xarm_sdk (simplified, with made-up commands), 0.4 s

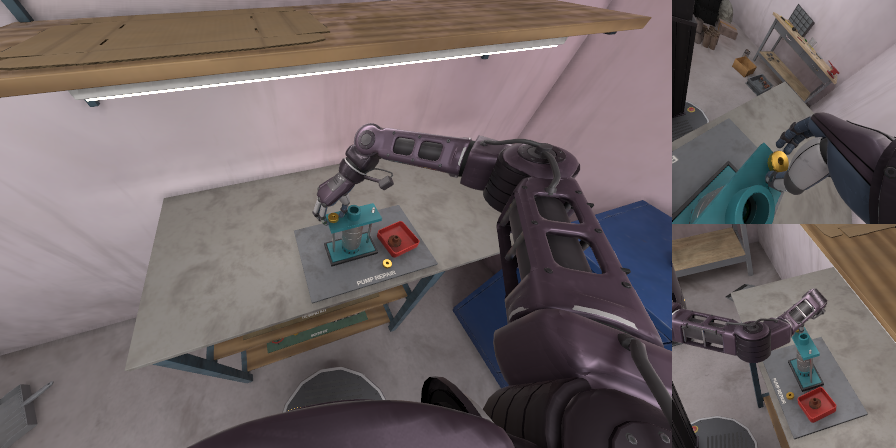R 490 -49 1091, 0 1 -100, -30 95 1, 31, tips 13 18 104, 21 62 106, 5 61 105, -8 34 55, -18 33 50. Base. Head -7 52. Camera 126 -12 1524, 62 -7 -78, -12 -99 0
arm.set_servo_cartesian([490.2, -49.0, 1091.3, 179.7, 0.1, -162.3])
arm.set_gripper_position(331)
arm.move_thumb(12.9, 17.5, 104.3)
arm.move_index(20.5, 61.6, 105.6)
arm.move_middle(5.4, 61.5, 104.9)
arm.move_ring(-8.3, 34.1, 55.4)
arm.move_little(-18.0, 32.9, 50.0)
base.move(0.0, 0.0, 0.0)
head.move(-7.0, 51.6)

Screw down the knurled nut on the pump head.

arm.set_servo_cartesian([491.2, -49.3, 1090.4, 179.9, 0.4, -162.8])
arm.set_gripper_position(233)
arm.move_thumb(13.0, 20.4, 104.3)
arm.move_index(20.0, 54.2, 105.2)
arm.move_middle(5.4, 55.6, 104.9)
arm.move_ring(-8.4, 34.1, 54.9)
arm.move_little(-17.6, 33.0, 49.9)
